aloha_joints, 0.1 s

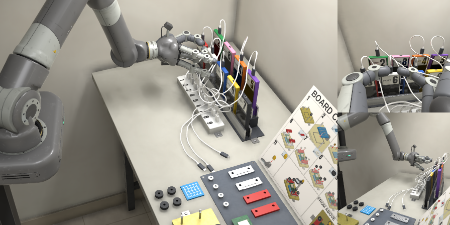R joints -58 56 -2 103 76 -84 101, 623 476 194, 99 15 -7, 15 -99 -3, 15, tips 0 -20 158, 30 125 157, 0 18 160, -30 125 157. Torso joints 844. Base. Camera 361 -1024 1251, 7 74 -67, 100 -9 1
[-1.012, 0.971, -0.037, 1.799, 1.323, -1.465, 1.755, 0.10, 0.000, -0.020, 0.158, 0.030, 0.125, 0.157, 0.000, 0.018, 0.160, -0.030, 0.125, 0.157, 0.844, 0.000, 0.000, 0.000]

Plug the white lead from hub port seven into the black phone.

[-1.026, 0.904, -0.043, 1.948, 1.284, -1.494, 1.807, 0.10, 0.000, -0.020, 0.158, 0.030, 0.125, 0.157, 0.000, 0.018, 0.160, -0.030, 0.125, 0.157, 0.844, 0.000, 0.000, 0.000]
